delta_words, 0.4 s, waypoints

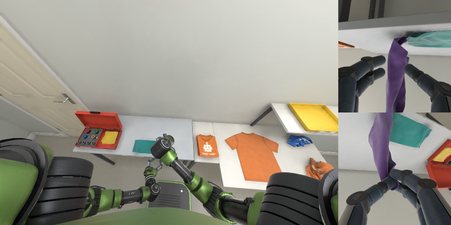R -56 744 313, -35 82 45, -90 -16 -40, 0, tips 0 -5 145, 12 1 147, -12 2 147. L -92 943 222, 33 47 82, -93 -1 37, 30, tips 0 24 145, 12 -23 146, -12 -23 147. Base. Camera 1036, 0 81 59, 100 0 0

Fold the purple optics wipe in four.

R left 2 away 2 ccw 12 tipright 7t500520489i500483491m500482490 L right 0t500501500i500500500m500499500 B500500500
